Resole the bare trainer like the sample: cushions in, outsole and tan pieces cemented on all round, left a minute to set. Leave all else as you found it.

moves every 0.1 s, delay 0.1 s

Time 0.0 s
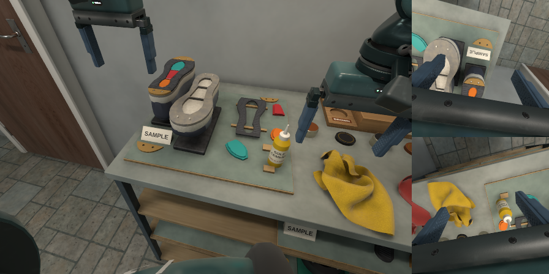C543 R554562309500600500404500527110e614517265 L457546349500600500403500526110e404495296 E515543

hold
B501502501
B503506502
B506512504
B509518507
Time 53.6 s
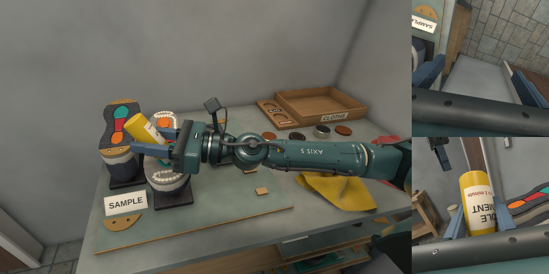C538 R463564328401495512512504599040e591566314 L396548304500600500406500467110e382497230 E481538

R482500496
R483500497
R484500500
R485499503
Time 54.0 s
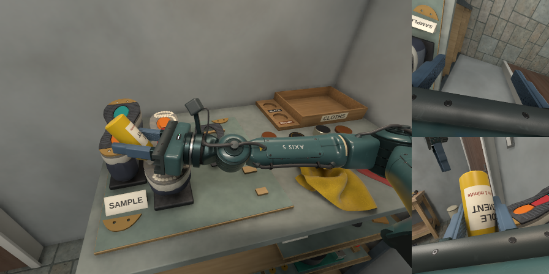C538 R455564327401495512512503599040e583563320 L396548304500600500406500467110e382497230 E481538

R487499508
R488500513
R490500518
R493500523
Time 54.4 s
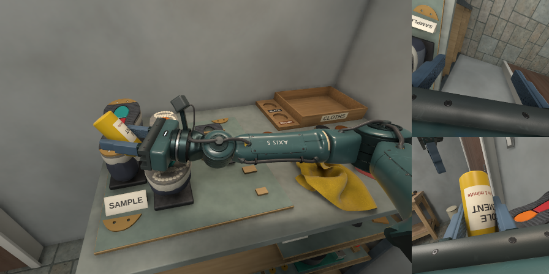C538 R449564331401495512512503599040e578565321 L396548304500600500406500467110e382497230 E481538

R496500527
R498500528
R500500529
R501500529
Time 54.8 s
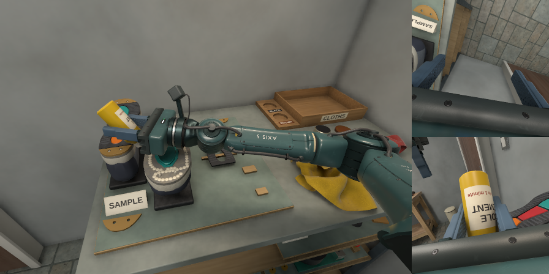C538 R447564343401495512511503599040e574571320 L396548304500600500406500467110e382497230 E481538

R500500529
R499499528
R497499529
R495500529
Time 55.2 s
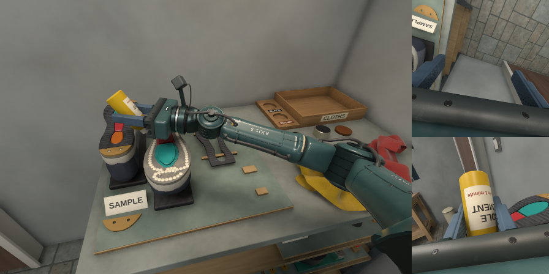C538 R447564356401495511511503599040e569576320 L396548304500600500406500467110e382497230 E481538

R494500528
R493500527e480498505
R492499527
R492499527
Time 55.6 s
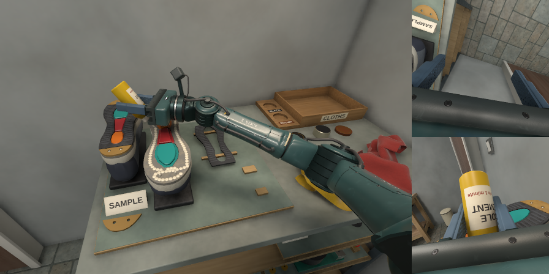C538 R444564368401495511511503599040e559576321 L396548304500600500406500467110e382497230 E481538

R494500524
R497500518
R499499510
hold
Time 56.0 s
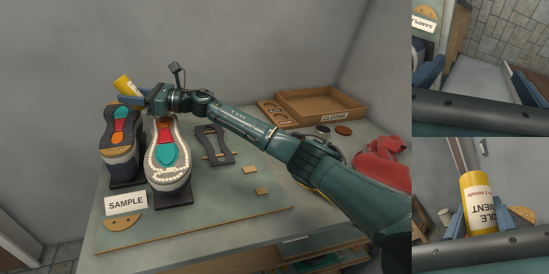C538 R442564378401495511511503599040e553575323 L396548304500600500406500467110e383497230 E481538

hold
R500500500
R500499500
R501491500499500500500
R504484499496500500500
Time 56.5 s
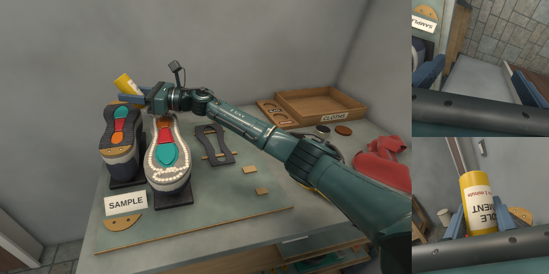C538 R441563378401495512511504599040e553574323 L396548304500600500406500467110e382497230 E481538

R516485495486501499500
R528491490474502498500
R536497487467504497500
R539501485464505497500
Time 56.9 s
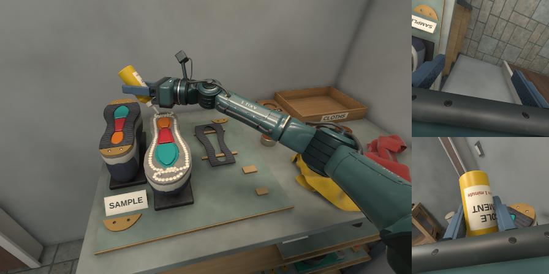C538 R450558375401501516515531594040e570564324 L396548304500600500406500467110e382497230 E481538

R540502485464506499500
R540502486463507499500
R540502486463508500500
R540502486464510500500
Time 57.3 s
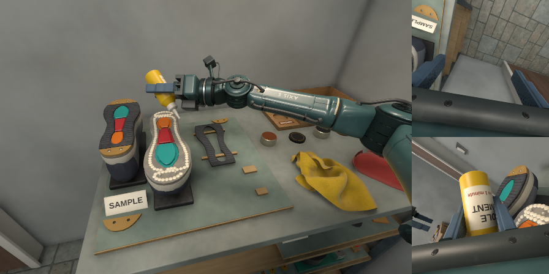C538 R469559369404513523525575561040e590547319 L396548304500600500406500467110e382497230 E481538

R538504487464511501500
R539505487464512502500
R537509487465512502500
R536513488465513502500
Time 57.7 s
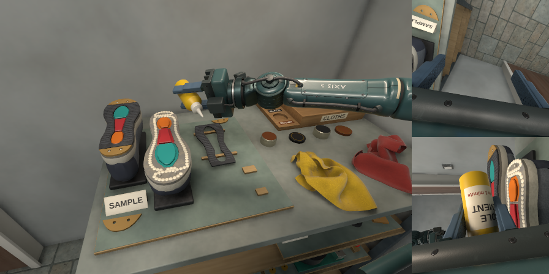C538 R486561363408525530528596508040e603533309 L396548304500600500406500467110e382497230 E481538

R534518489466514503500
R532521490467515504500
R524518493475513503500
R516514496483509502500
